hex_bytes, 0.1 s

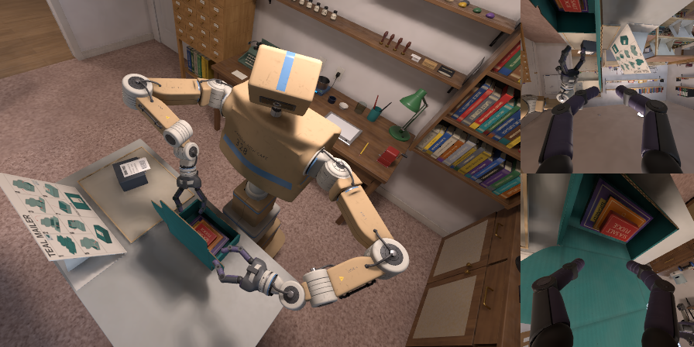R -139 862 440, 11 82 -56, 97 -20 -11, 64, tips 0 -43 146, 0 37 146. L -5 737 225, -82 32 48, -50 1 -86, 24, tips 0 21 146, 0 -20 147. Base. Camera 1932, 12 79 59, 99 -15 0

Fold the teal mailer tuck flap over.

7E87B87947827AA78675E80081A8008007EC7FB8007FD80980D7FF808D3C800800800800800800800800800
